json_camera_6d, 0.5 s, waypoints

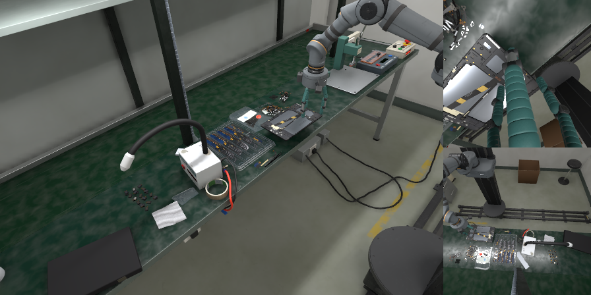R 406 -170 1290, 9 75 66, 77 -47 43, 82. Base. Camera 820, -9 -75 -65
{"arm": {"position": [0.406, -0.170, 1.290], "rotation": [-0.628, -0.469, 0.621, 0.772, -0.472, 0.425], "gripper": 0.082}, "base": [0.000, 0.000, 0.000]}

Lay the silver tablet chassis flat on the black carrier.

{"arm": {"position": [0.396, -0.189, 1.186], "rotation": [-0.665, -0.441, 0.602, 0.741, -0.488, 0.462], "gripper": 0.072}, "base": [0.000, 0.002, 0.000]}
